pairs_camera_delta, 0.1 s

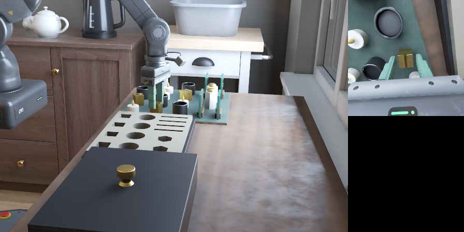R -56 -42 1429, -1 95 32, -42 29 -86, 43. Base. Camera 464, 1 -95 -32

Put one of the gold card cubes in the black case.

position x=+1 y=+0 z=+0 grip=-17 | base forward=+0 left=+0 turn_left=+0.0
